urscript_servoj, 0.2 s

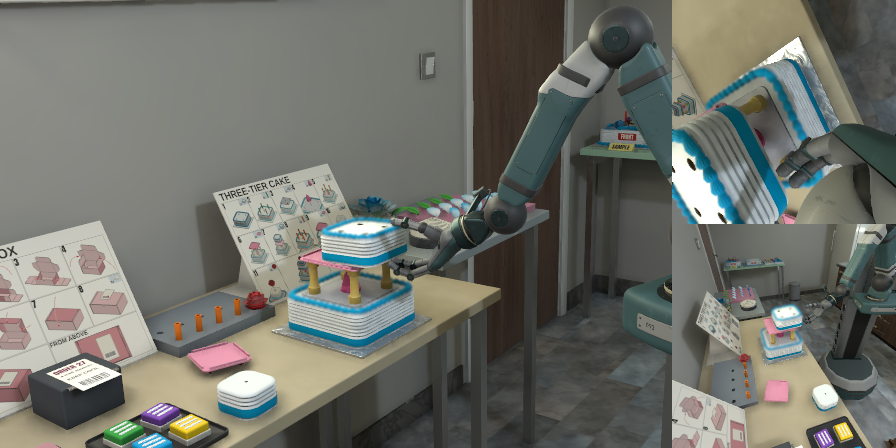R joints 62 19 136 -36 168, 315 -491 977, 58 -80 13, -8 -22 -97, 77, tips 15 1 125, 24 93 125, 7 93 125. Torso joints 570. Base. Camera 1207 729 1413, -51 -82 -25, -84 54 -5
servoj([1.0775, 0.3284, 2.3676, -0.6248, 2.9245])
rq_move(51)
set_thumb([0.015, 0.001, 0.125])
set_index([0.024, 0.093, 0.125])
set_middle([0.007, 0.093, 0.125])
set_torso([0.570])
set_base([0.000, 0.000, 0.0000])

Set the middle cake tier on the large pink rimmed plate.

servoj([1.0953, 0.2972, 2.3655, -0.5911, 2.9222])
set_middle([0.006, 0.093, 0.126])
set_base([0.000, 0.000, 0.0001])
